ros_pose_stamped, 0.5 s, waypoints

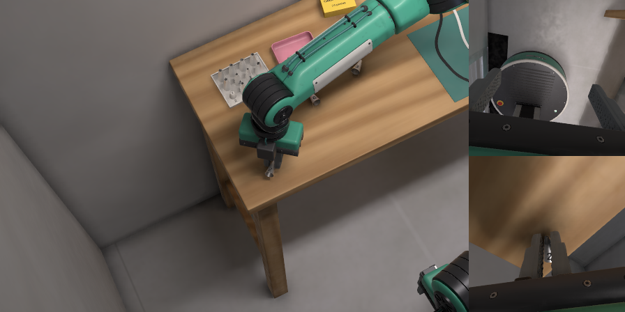R 594 -466 814, 6 7 -100, -76 65 0, 10. L 499 -37 929, 0 0 -100, 0 -100 0, 110. Camera 817 134 2186, -11 -42 -90, -90 43 -10
right_pose: {position: {x: 0.5944, y: -0.4662, z: 0.8135}, orientation: {x: -0.416, y: 0.908, z: 0.021, w: 0.041}}
right_gripper: {position: 0.0101}
left_pose: {position: {x: 0.4992, y: -0.0368, z: 0.9289}, orientation: {x: -1.000, y: -0.001, z: 0.001, w: 0.001}}
left_gripper: {position: 0.1100}

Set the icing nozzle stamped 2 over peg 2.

right_pose: {position: {x: 0.5958, y: -0.4873, z: 0.8471}, orientation: {x: -0.503, y: 0.858, z: -0.051, w: -0.091}}
right_gripper: {position: 0.0083}
left_pose: {position: {x: 0.4994, y: -0.0367, z: 0.9288}, orientation: {x: -1.000, y: -0.001, z: 0.001, w: 0.001}}
